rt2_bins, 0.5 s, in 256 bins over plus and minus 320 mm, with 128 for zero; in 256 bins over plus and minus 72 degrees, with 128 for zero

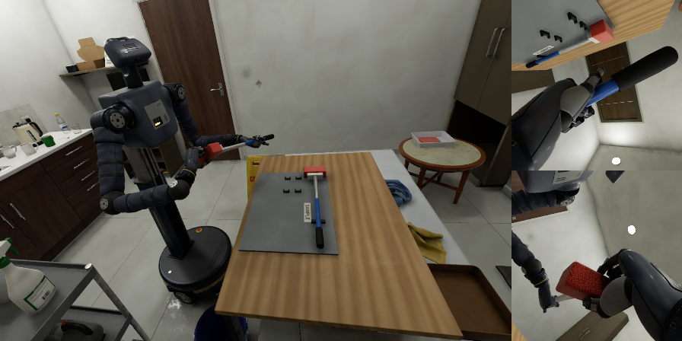R 434 -140 1154, 28 92 -27, -42 37 82, 24, tips 17 19 125, 16 71 125, 7 45 63, -10 43 56, -22 42 51. L 577 227 1091, 78 23 58, -63 32 71, 0, tips 65 -96 79, 22 -39 62, 5 -39 54, -12 -38 49, -28 -40 59. Base. Camera 982 -902 1583, -34 79 -51, 94 32 -14

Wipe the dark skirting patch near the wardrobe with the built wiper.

0 128 128 128 128 128 128 230 128 128 128 128 128 128 128 128 128 128 128 128 128 128 128 128 128 128 128 128 128 255 128 128 128 128 128 128 128 128 128 128 128 128 128 128 128 68 127 132
